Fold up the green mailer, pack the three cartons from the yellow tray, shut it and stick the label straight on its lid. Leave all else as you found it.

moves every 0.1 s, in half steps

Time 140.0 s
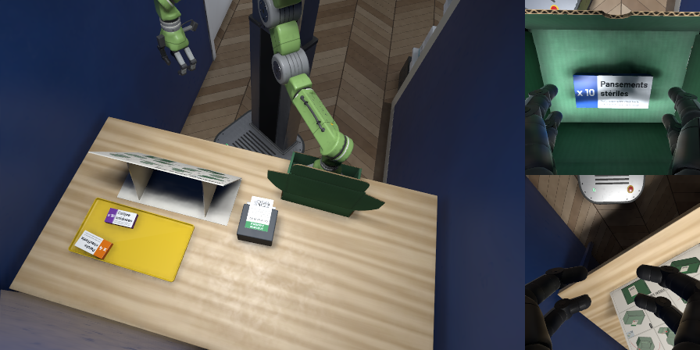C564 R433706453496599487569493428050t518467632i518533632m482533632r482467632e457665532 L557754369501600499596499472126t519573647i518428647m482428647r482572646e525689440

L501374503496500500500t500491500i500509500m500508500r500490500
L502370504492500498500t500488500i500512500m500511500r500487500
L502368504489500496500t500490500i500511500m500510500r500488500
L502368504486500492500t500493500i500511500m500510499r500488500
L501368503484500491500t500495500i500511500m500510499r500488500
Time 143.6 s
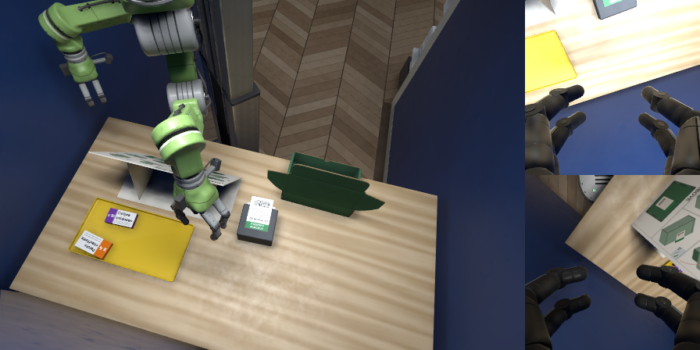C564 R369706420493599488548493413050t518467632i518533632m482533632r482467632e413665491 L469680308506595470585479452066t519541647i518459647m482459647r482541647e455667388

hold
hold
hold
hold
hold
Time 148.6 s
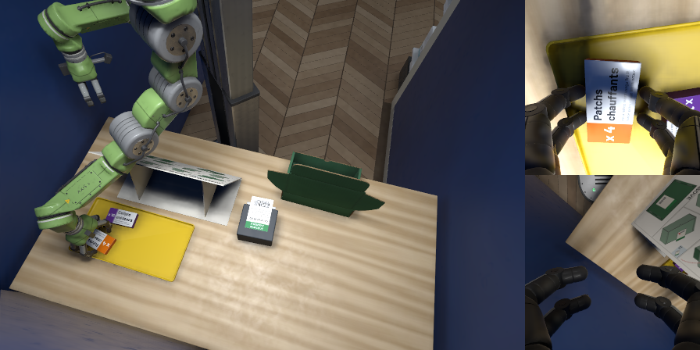C564 R369706421493599488548493413050t518467632i518533632m482533632r482467632e413665491 L365769320500600500540500591060t519538647i518462647m482462647r482538647e420677366

Lt500495500i500505500m500505500r500495500
Lt500496500i500505500m500505500r500495500
Lt500493498i500510498m500511498r500490498
Lt500480494i500529492m500529491r500472492
Lt500469489i500543483m500543482r500458483
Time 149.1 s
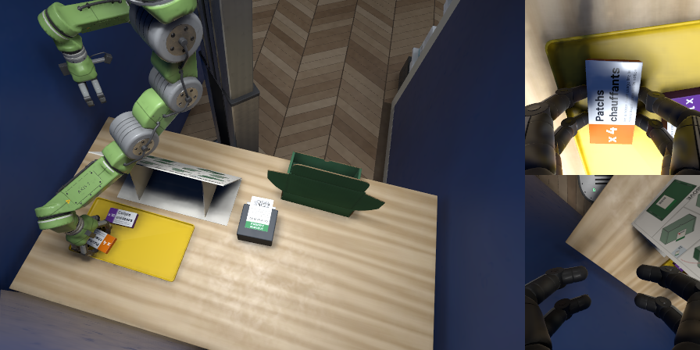C564 R369706421493599488548493413050t518467632i518533632m482533632r482467632e413665491 L366769320500600500540500591051t519534646i518466646m482466646r482533646e421677366

Lt500472491i500538486m500539485r500462486
Lt500477493i500533489m500533489r500468489
Lt500480495i500528492m500529492r500472492
Lt500483496i500525493m500525493r500476494
Lt500485496i500523494m500523494r500478494
Lt500485497i500521495m500522495r500479495
L502494501t500486497m500521495r500480495
L502470501i500520495
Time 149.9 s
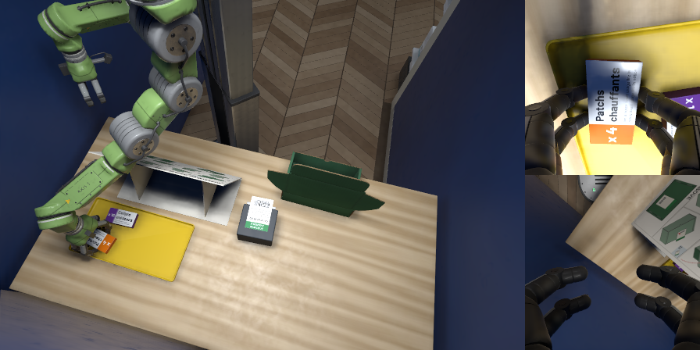C564 R369706421493599488548493413050t518467632i518533632m482533632r482467632e413665491 L366769320500600500540500591051t519534646i518467646m482466646r482533646e421677366

L501442503r500480496
L499412502
L505398499500502500500
L532402484499516497500
L561418466498530492500
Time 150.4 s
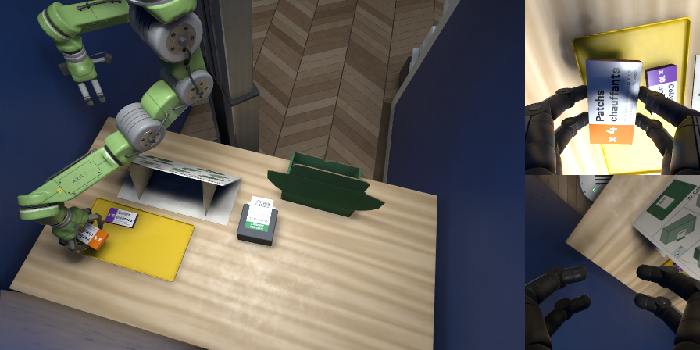C564 R369706421493599488548493413050t518467632i518533632m482533632r482467632e413665491 L370746318500600499547501588051t519534646i518467646m482466646r482534646e426673369

L583428453496540491500e534492501
L593434447496546491500e537496500
L599436449496548491500e536496502
L599436453494548490500e533496503
L603434462495548488500e536498509
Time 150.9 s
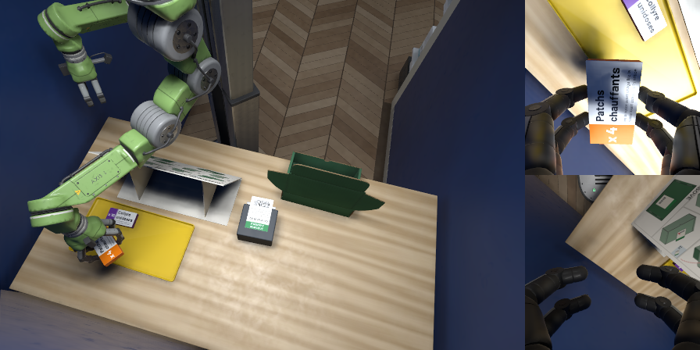C564 R369706421493599488548493413050t518467632i518533632m482533632r482467632e413665491 L394729305506600493578500562051t519534646i518467646m482466646r482534646e436672371

L605434471495548488500t500485497i500521495r500479495
L607434474494548490500
L608434477494548490500
L608432484494548490500
L608432493495548488500
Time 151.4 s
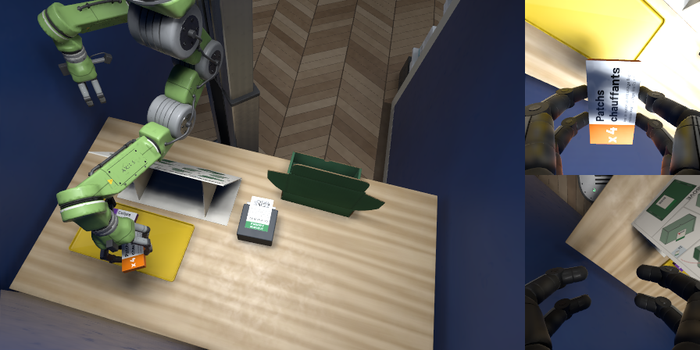C564 R369706421493599488548493413050t518467632i518533632m482533632r482467632e413665491 L421712299509598484597495524051t519534646i518467646m482466646r482534646e445671376

L608432500495546488500
L610430506494546490500
L610430510494548490500
L607430516495548488500
L604428523495548488500
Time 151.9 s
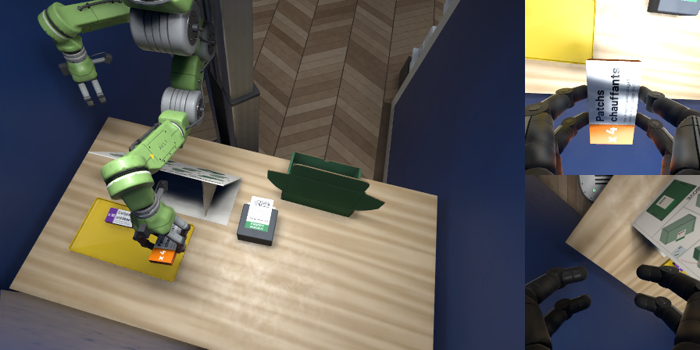C564 R369706421493599488548493413050t518467632i518533632m482533632r482467632e413665491 L448694301508597476598487483051t519534646i518467646m482466646r482534646e452670383

L602428531494548490500e513492521
L602428536494548490500e512490516
L594432534497544489500
L561454522498528492500
L525482510
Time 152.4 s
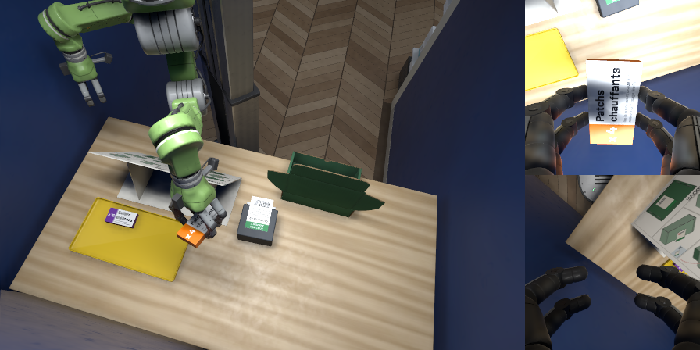C564 R369706421493599488548493413050t518467632i518533632m482533632r482467632e413665491 L469679308505595469585480452051t519534646i518467646m482466646r482534646e455667388

hold
L500500500
hold
hold
hold
R502500501
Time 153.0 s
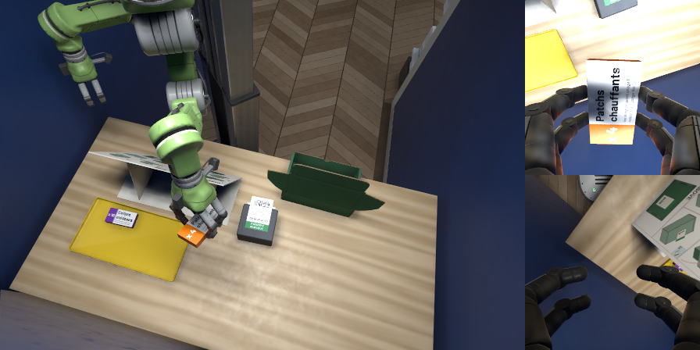C564 R369706421493599488548493413050t518467632i518533632m482533632r482467632e413665491 L469679308506595470585479452051t519534646i518467646m482466646r482534646e455666387

R502500501
hold
hold
B497500501
B490499505
B480497510
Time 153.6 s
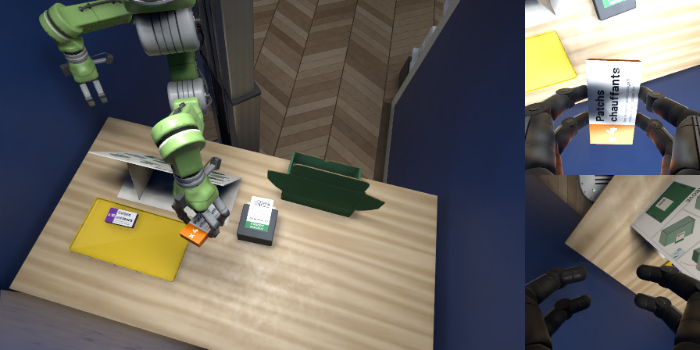C564 R370707421494599488549493413050t518467632i518533632m482533632r482467632e414665492 L471680309507595470586479453051t519534646i518467646m482466646r482534646e456666388

B469496516
B458495521
B450493525
B444492528
B439492530
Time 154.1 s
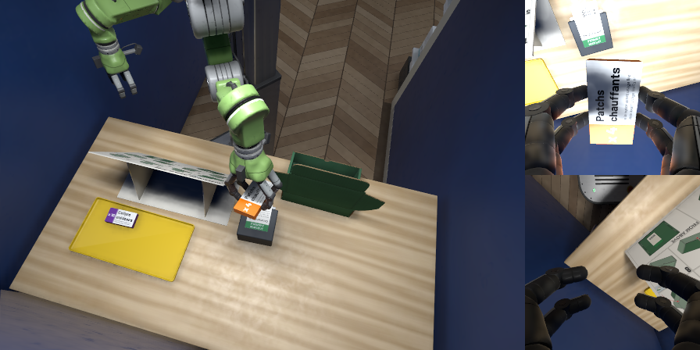C564 R391706429494599488555493417050t518467632i518533632m482533632r482467632e428665503 L500680325508595470589479459051t519534646i518467646m482466646r482534646e478666403

B436491531
B437491532
B438491532
B441492530
B446492526
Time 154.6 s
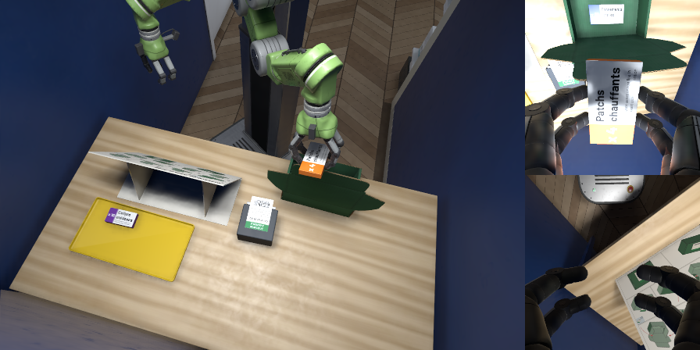C564 R418706443495599487564493424050t518467632i518533632m482533632r482467632e447665520 L538679352512595471593480469051t519534646i518467646m482466646r482534646e508666427

B454494523
B463495519
B473496514
B483498508
hold
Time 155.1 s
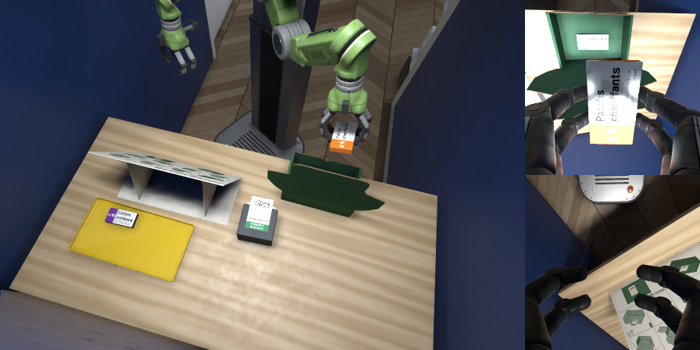C564 R433706453496599486569493428050t518467632i518533632m482533632r482467632e457665531 L558679370513595472595480475051t519534646i518467646m482466646r482534646e524666442

hold
hold
hold
hold
hold
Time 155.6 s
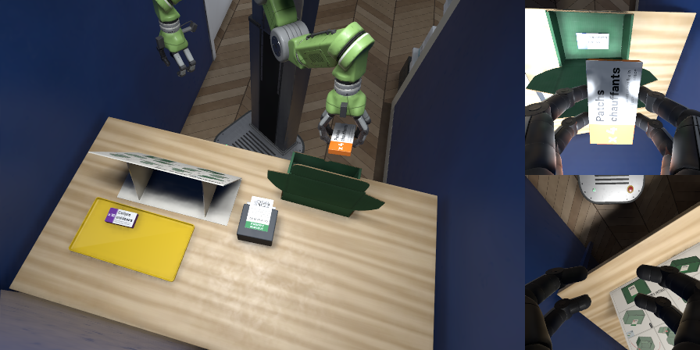C564 R432706452496599487569493428050t518467632i518533632m482533632r482467632e457665531 L558680368514595472595479475051t519534646i518467646m482466646r482534646e524666442

hold
hold
hold
hold
L498550499505500503500
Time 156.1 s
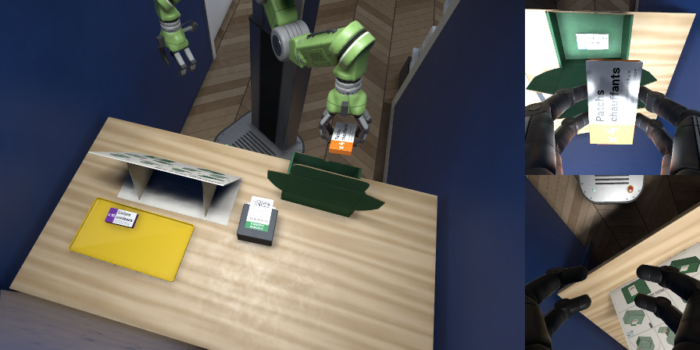C564 R433706452496599487569493428050t518467632i518533632m482533632r482467632e457665531 L558680369513595472595479475051t519534646i518467646m482466646r482534646e524666442

L499600502513500505500
L502624501517500507500e495544509
Re500500500 L502622501515500506500e497540505
Re500498500 L502624501514500508500e499544502
L499622502514500508500
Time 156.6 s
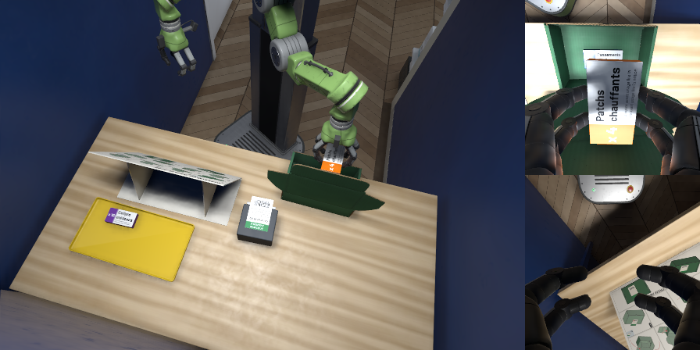C564 R433706452496599487569493428050t518467632i518533632m482533632r482467632e457665531 L558712369506599486596490473051t519534646i518467646m482466646r482534646e523678443

L499622502515500506500
L499622502515500506500
L499622502515500506500
L499614502513500505500
L499572502507500504500
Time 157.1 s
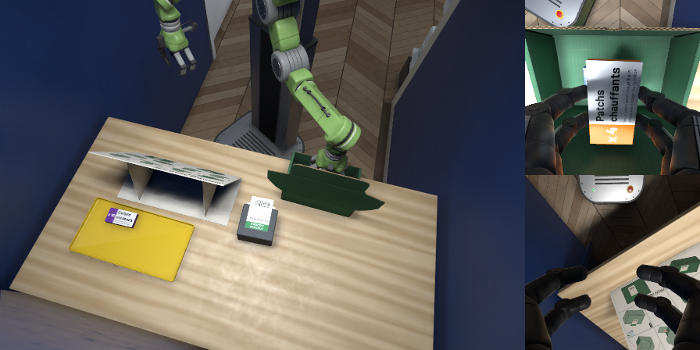C564 R433706452496599487569493428050t518467632i518533632m482533632r482467632e457665531 L558743369500600500596500472051t519534646i518467646m482466646r482534646e525686439

L499526502
hold
L501498503
L501504503
L499534502
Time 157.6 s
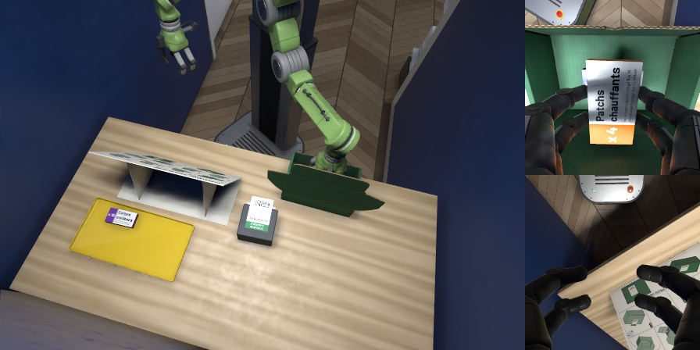C564 R433706452496599487569493428050t518467632i518533632m482533632r482467632e457665531 L558746370500600500596500472051t519534646i518467646m482466646r482534646e525687439

L500566500500498500500
L500580500
L499574502
L499558502
L499540502t500489498i500516497m500515498r500484497
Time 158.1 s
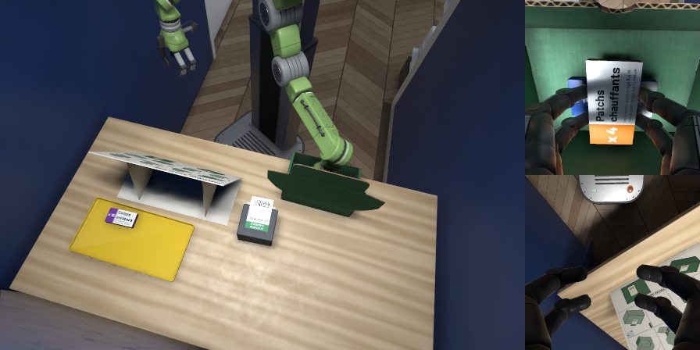C564 R433706452496599487569493428050t518467632i518533632m482533632r482467632e457665531 L558764369500600500596500473051t519534646i518467646m482466646r482534646e525690438

L501520503t500496499i500505499m500505499r500495499
Lt500501500i500499500m500499500r500501500
Lt500501500i500499500r500501500
Lt500502500i500499500m500499500r500502500
Lt500502500i500499500m500499500r500502500
Lt500505500i500495500m500495500r500505500
Li500495500m500495500
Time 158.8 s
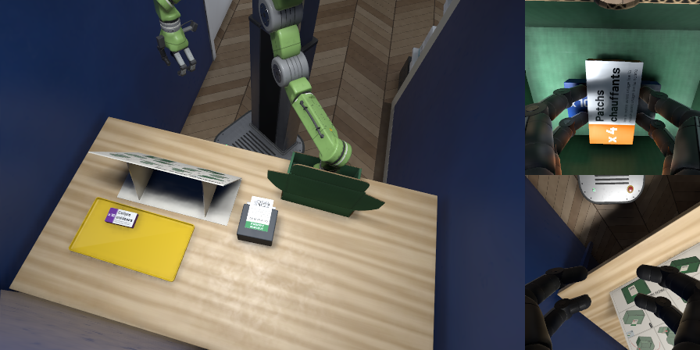C564 R433706452496599487569493428050t518467632i518533632m482533632r482467632e457665531 L558765369500600500596500473060t519538646i518463646m482462646r482538646e525691438

hold
hold
hold
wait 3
L499494502
L499470502
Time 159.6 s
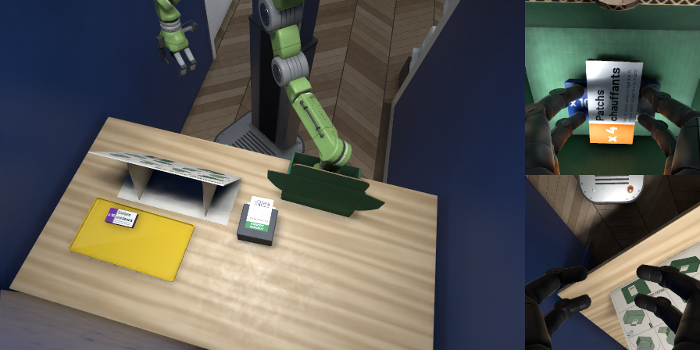C564 R433706452496599487569493428050t518467632i518533632m482533632r482467632e457665531 L558764370500600500596500473066t519541646i518459646m482459646r482541646e525691439

L499440502
L500410500
L500392500500500500500t500497500i500503500m500503500r500498500
L500380500495500497500t500494500i500508500m500508500r500492500
L501374503490500494500t500498500i500502500m500502500r500498500
